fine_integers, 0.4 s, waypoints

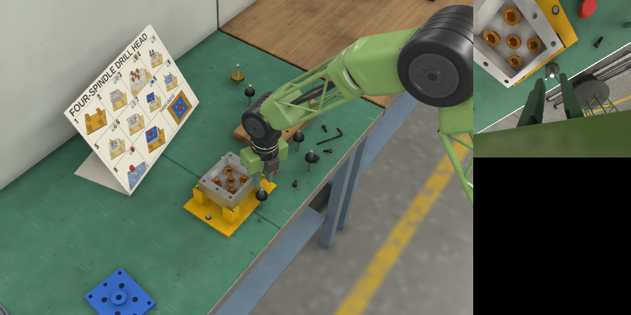R 806 -83 112, 0 0 -100, -48 -88 0, 27. Base. Camera 426 695 1202, 33 -57 -75, -86 -51 0
80598,-8290,11169,-30412,7849,-41,2670,0,0,0

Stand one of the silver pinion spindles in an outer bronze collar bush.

80532,-8272,7307,-30411,7859,-36,2670,2,-17,0
